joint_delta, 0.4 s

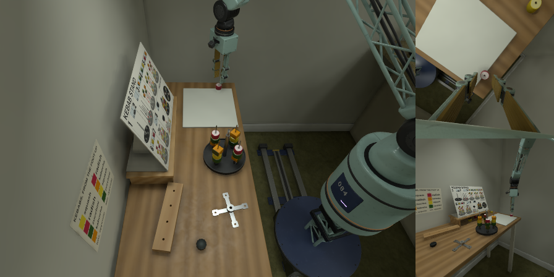R joints 61 48 94 0 39 -78, 438 -734 93, 0 0 -100, 29 -96 0, 47. Torso joints 158. Base. Camera 821 286 874, -20 -61 -77, -96 26 5

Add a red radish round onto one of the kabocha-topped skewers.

R500509502498487502500 B500500500
